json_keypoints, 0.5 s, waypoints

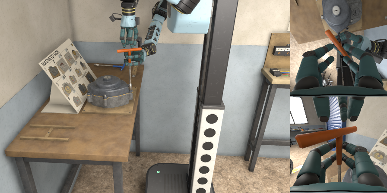R 304 10 1093, 40 92 3, 92 -40 -1, 0, tips 19 -8 130, 19 5 130, -19 7 130, -19 -6 130. L 298 0 1173, 0 -1 -100, -22 -97 1, 23, tips 19 19 131, 19 -20 131, -19 -19 131, -19 20 131. Base. Camera 155 1162 1520, 5 -88 -47, -100 -6 0
{"right": {"points": [256.1, -100.2, 1089.3, 294.7, 13.8, 1093.4, 313.0, 5.8, 1093.2], "thumb": [18.8, -7.7, 130.0], "index": [18.6, 5.3, 130.2], "middle": [-18.6, 7.0, 129.8], "ring": [-18.6, -6.0, 130.0]}, "left": {"points": [298.0, 1.0, 1293.4, 292.7, -20.6, 1173.5, 302.3, 21.3, 1173.2], "thumb": [18.7, 19.3, 130.7], "index": [18.6, -20.0, 130.6], "middle": [-18.6, -19.4, 130.5], "ring": [-18.6, 19.8, 131.0]}, "base": [0.0, 0.0, 0.000]}

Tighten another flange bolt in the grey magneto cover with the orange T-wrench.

{"right": {"points": [256.3, -100.4, 1089.3, 294.9, 13.6, 1093.3, 313.2, 5.7, 1093.1], "thumb": [18.8, 6.3, 123.0], "index": [18.6, -16.7, 117.2], "middle": [-18.6, -15.1, 117.6], "ring": [-18.6, 16.0, 117.0]}, "left": {"points": [298.1, 0.8, 1293.4, 303.9, -20.5, 1173.5, 291.8, 20.6, 1173.2], "thumb": [18.7, 19.2, 130.6], "index": [18.6, -19.9, 130.7], "middle": [-18.6, -19.1, 130.5], "ring": [-18.6, 19.9, 130.9]}, "base": [0.1, 0.0, 0.000]}
